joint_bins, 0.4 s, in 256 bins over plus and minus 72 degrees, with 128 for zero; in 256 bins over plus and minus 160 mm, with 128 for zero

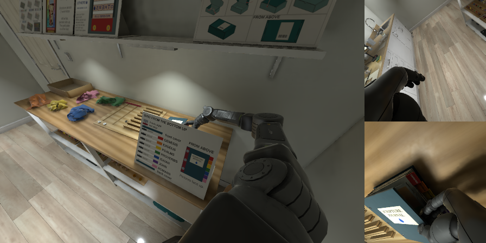R joints 38 73 -56 69 130 -46 108, 513 -478 81, 76 64 -13, -11 -7 -99, 0, tips 14 40 124, 23 53 125, 5 53 125, -10 43 56, -22 42 51. L joints 100 94 -61 141 83 -105 70, 276 381 344, 0 0 -100, -87 -50 0, 96, tips 15 12 123, 21 -106 124, 4 -106 125, -13 -107 122, -28 -104 102. Torso joints 378. Base. Head -43 39. Camera 53 -60 622, 57 -53 -62, -68 -73 0

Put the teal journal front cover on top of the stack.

128 128 128 128 128 128 128 0 128 128 128 128 128 128 128 128 128 128 128 128 128 128 128 128 128 128 128 128 128 128 255 128 128 128 128 128 128 128 128 128 128 128 128 128 128 128 128 128 128 128 128 128
